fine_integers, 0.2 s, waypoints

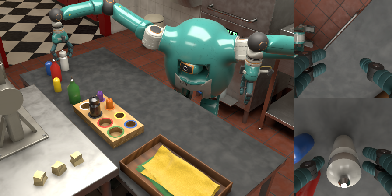R 222 -720 87, 1 1 -100, -86 50 0, 56, tips 0 -36 145, 12 37 147, -12 37 147. L 437 268 185, 1 0 -100, 98 17 1, 49, tips 0 34 145, 12 -33 146, -12 -33 146. Base. Camera 1552 228 902, -78 -26 -57, -33 95 0
22225,-72023,8686,-15615,27159,40,5575,0,-3629,14548,1151,3652,14669,-1152,3661,14661,43659,26780,18481,20142,23974,64,4897,0,3351,14544,1152,-3253,14639,-1152,-3260,14632,0,0,0

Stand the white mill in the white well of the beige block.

22192,-71930,7686,-15625,27156,32,5311,0,-3729,14548,1151,3552,14669,-1152,3561,14661,43661,26769,18450,20143,23976,66,4938,0,3288,14542,1151,-3196,14633,-1152,-3287,14634,-6,3,-1
